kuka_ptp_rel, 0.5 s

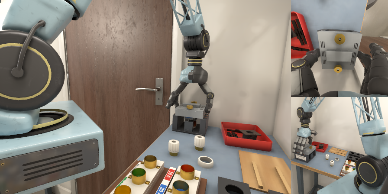R joints 4 25 13 114 -7 43 -108, 635 81 105, -1 2 -100, -52 85 2, 107, tips 0 -68 176, 30 98 175, 0 62 178, -30 100 175. Torso joints 479. Camera 88 -397 264, 53 83 -17, 84 -54 0

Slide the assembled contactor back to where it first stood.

GRIP(109.4)
SET_thumb({thumb_x 0.0, thumb_y -16.9, thumb_z -0.5})
SET_middle({middle_x 0.0, middle_y 22.9, middle_z 0.6})
